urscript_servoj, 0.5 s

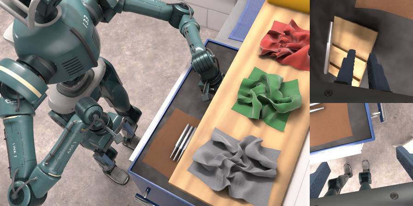R joints 57 50 -50 136 69 -111 72, 365 -195 520, 26 -2 -96, 0 -100 1, 110. L joints 62 28 -60 89 43 -87 -41, 596 140 463, 46 0 -89, -89 1 -46, 21. Torso joints 499. Base. Camera 736 -403 1417, -34 39 -86, 86 49 -12
servoj([1.0026, 0.8704, -0.8690, 2.3821, 1.2075, -1.9396, 1.2595]) # right
rq_move(0) # right
servoj([1.0840, 0.4822, -1.0395, 1.5600, 0.7504, -1.5218, -0.7136]) # left
rq_move(206) # left
set_torso([0.499])
set_base([0.000, 0.000, 0.0000])

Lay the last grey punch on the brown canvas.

servoj([1.0744, 0.5280, -1.0193, 1.3548, 0.6945, -1.2504, -0.8788]) # left
